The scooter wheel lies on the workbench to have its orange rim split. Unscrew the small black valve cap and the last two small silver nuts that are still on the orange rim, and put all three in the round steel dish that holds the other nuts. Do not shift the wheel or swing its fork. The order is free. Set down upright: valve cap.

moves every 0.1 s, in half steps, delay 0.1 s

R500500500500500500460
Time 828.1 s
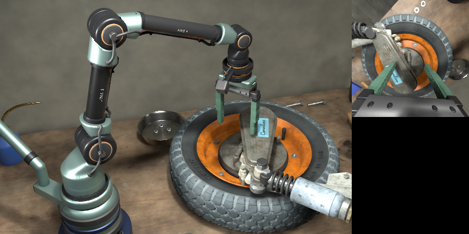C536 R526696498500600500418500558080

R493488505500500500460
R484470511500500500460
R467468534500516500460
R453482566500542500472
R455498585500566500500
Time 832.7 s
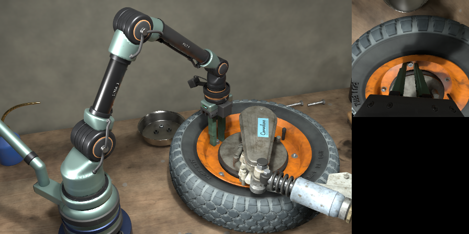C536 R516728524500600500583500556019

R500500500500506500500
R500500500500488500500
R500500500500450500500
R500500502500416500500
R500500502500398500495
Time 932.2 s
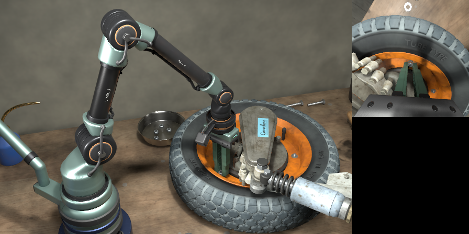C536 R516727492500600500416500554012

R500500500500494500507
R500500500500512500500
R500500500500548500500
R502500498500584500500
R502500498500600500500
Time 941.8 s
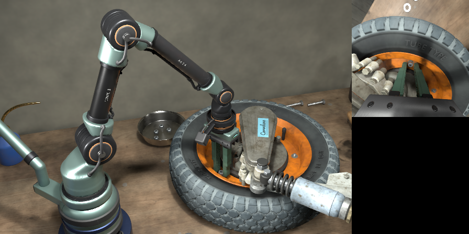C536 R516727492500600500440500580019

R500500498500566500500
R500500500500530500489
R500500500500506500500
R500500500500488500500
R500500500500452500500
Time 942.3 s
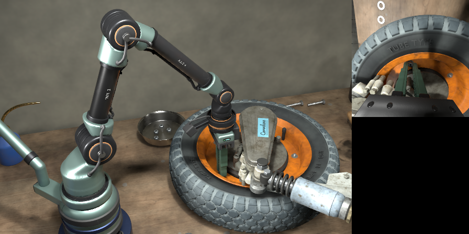C536 R516727491500600500475500597012

R500500502500416500495
R500500502500398500500
R500500502500400500504
R500498500500434500500
R500498500500470500500
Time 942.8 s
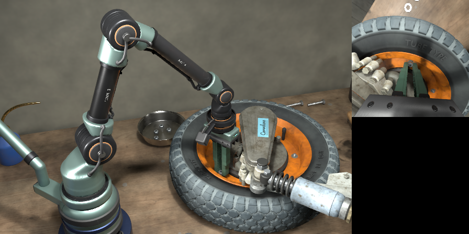C536 R516727492500600500416500554012

hold
R500500500500498500500
hold
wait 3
R500476500
R497448504500502500500
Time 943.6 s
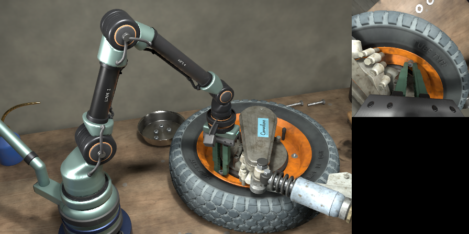C536 R516726492500600500412500548012

R487426524500512500500
R474420550500524500500
R462440580500542500500
R450470602500558502500
R443490615500570502500
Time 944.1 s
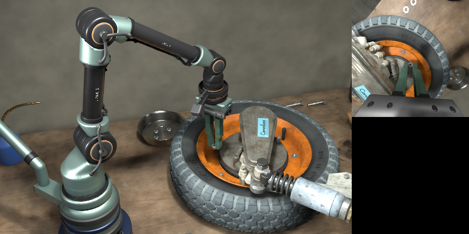C536 R512710502501600500422500562012

R440498619500576500500
R442502619500580500500
R442504619500584500500
R442508619500586500500
R443518615502584498500
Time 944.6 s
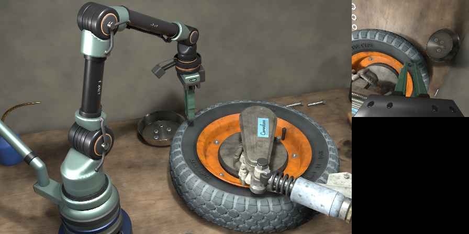C536 R497708532500600499479501598012

R452548599502574498500
R465578577502566498500
R479592545500554500500
R490590519500540500500
R499574506502524498500
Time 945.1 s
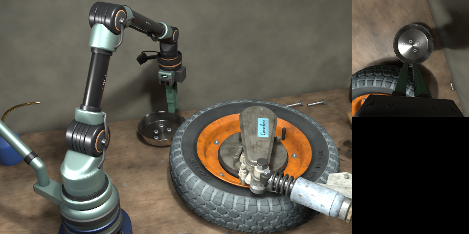C536 R485725555500600499545501590012

R500554502502512498500
R500528500
R500510500
hold
hold
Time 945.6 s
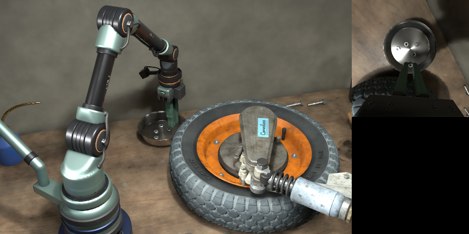C536 R485734555500600500552500586012

R498518498
R496536497
R496540497
R498534498
R500524500
R500514500
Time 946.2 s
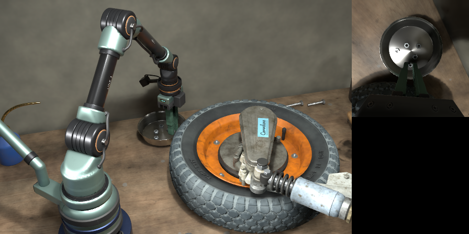C536 R485742555500600500552500586012

R500506500
hold
hold
R500504500500500500510
R500502500500500500507
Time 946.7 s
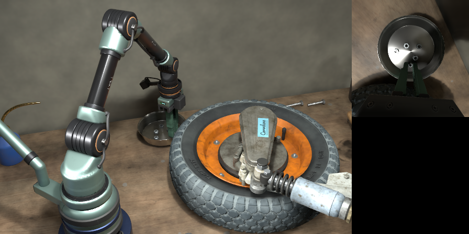C536 R485743555500600500552500586012

R500500500
R500492500
R500472500
R500448500500502500500
R500418500500512500500
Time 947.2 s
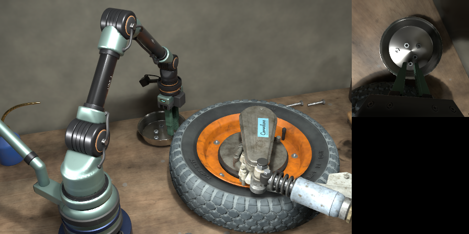C536 R485737555500600500552500585019

R504394499500524500500
R523384494500542500500
R549392489498556502500
R584422486498568502500
R611456483500576500500
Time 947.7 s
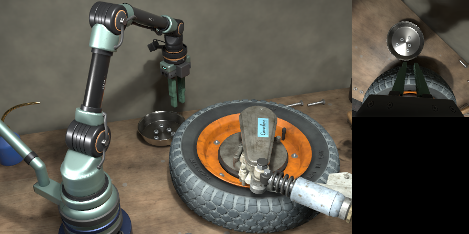C536 R495711553500600500582500557019

R626482480500582500500
R630496478500586500500
R631502474500588500500
R630502472500586500500
R627502463500584498500
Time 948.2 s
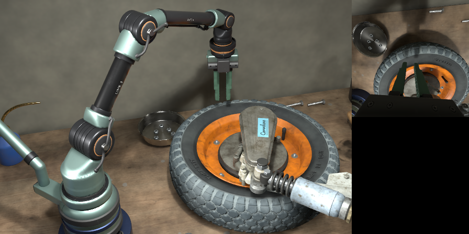C536 R529708547499600499599500484019

R623502454500580498500
R611502442500570498500
R598504433500560498500
R580510436500546498500
R559516446500532498500
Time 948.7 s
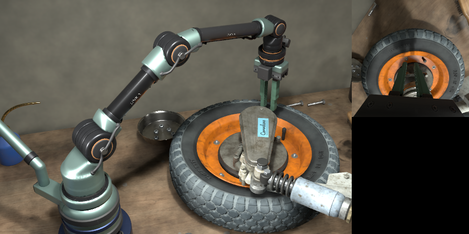C536 R556709532500600500572500431019

R537522464500518498500
R522526482
R509518494500502500500
hold
hold
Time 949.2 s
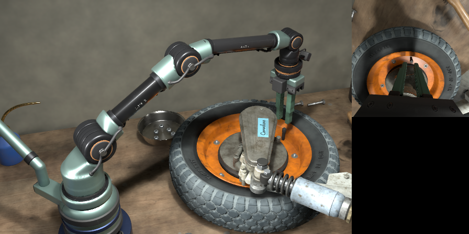C536 R561714526500600500566500425019

R500500500
R500502500
R503516496
R505530495
R503532496
R502526500
R500520500
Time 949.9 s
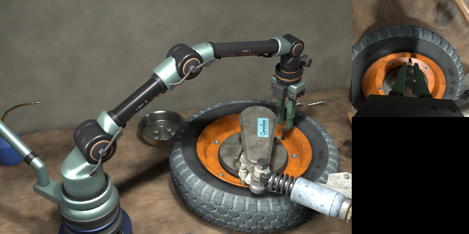C536 R562719526500600500566500425019

R500514500
R500506500
R500502500500500500488
R500500500500498500500
R500500500500488500500
